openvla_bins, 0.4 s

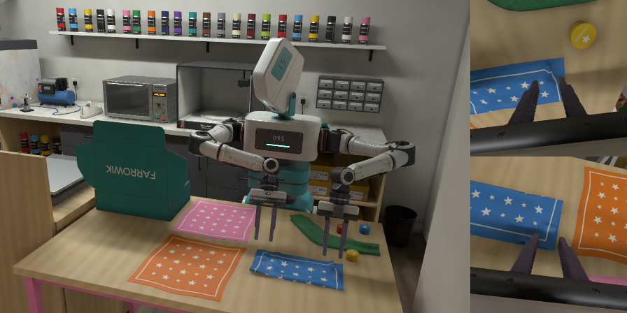R 101 285 1337, -13 95 -29, -98 -9 15, 40. L 325 322 1262, -13 99 -4, 96 12 -24, 40. Base. Camera 747, 4 -95 -32

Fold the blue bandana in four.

110 98 139 128 128 128 80 87 114 112 161 132 119 86 128 128 128
